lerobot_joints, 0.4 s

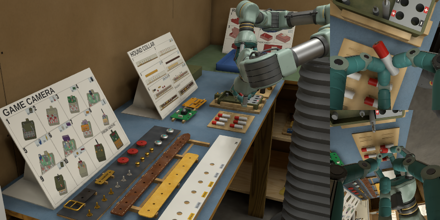R joints 75 21 -69 108 -120 100 88, 420 41 185, -12 44 -89, -80 49 35, 26, tips 0 -21 146, 18 11 147, -18 10 146. L joints 71 55 -94 129 -130 59 -68, 399 121 70, 17 -50 -85, -67 -69 27, 7, tips 0 19 132, 6 -5 132, -6 -5 131. Torso joints 422. Base. Camera 70 1642 663, 37 -85 -38, -92 -40 0
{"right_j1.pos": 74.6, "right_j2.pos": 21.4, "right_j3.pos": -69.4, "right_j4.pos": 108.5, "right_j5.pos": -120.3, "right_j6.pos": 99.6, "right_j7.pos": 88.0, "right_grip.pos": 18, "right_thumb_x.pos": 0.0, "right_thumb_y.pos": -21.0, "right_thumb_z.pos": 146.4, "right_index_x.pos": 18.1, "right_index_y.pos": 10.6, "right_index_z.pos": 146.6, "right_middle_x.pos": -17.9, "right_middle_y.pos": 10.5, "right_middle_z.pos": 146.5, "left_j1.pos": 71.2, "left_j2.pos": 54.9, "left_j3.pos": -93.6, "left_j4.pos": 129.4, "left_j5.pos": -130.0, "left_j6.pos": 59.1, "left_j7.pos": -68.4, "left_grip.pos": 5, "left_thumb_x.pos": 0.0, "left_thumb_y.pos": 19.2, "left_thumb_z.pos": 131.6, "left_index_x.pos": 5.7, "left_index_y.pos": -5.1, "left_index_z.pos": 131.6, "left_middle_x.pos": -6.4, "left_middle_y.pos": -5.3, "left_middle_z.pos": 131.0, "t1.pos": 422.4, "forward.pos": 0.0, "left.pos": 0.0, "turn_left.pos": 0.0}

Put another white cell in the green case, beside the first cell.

{"right_j1.pos": 68.6, "right_j2.pos": 20.2, "right_j3.pos": -67.5, "right_j4.pos": 104.9, "right_j5.pos": -118.5, "right_j6.pos": 91.8, "right_j7.pos": 79.2, "right_grip.pos": 18, "right_thumb_x.pos": 0.0, "right_thumb_y.pos": -20.6, "right_thumb_z.pos": 146.4, "right_index_x.pos": 18.1, "right_index_y.pos": 10.7, "right_index_z.pos": 146.6, "right_middle_x.pos": -18.0, "right_middle_y.pos": 10.5, "right_middle_z.pos": 146.4, "left_j1.pos": 67.4, "left_j2.pos": 60.9, "left_j3.pos": -94.3, "left_j4.pos": 122.8, "left_j5.pos": -99.8, "left_j6.pos": 27.4, "left_j7.pos": -115.1, "left_grip.pos": 0, "left_thumb_x.pos": 0.0, "left_thumb_y.pos": 11.1, "left_thumb_z.pos": 127.5, "left_index_x.pos": -2.0, "left_index_y.pos": 2.2, "left_index_z.pos": 124.2, "left_middle_x.pos": 1.1, "left_middle_y.pos": 0.8, "left_middle_z.pos": 125.3, "t1.pos": 422.0, "forward.pos": 0.0, "left.pos": 0.0, "turn_left.pos": 0.0}
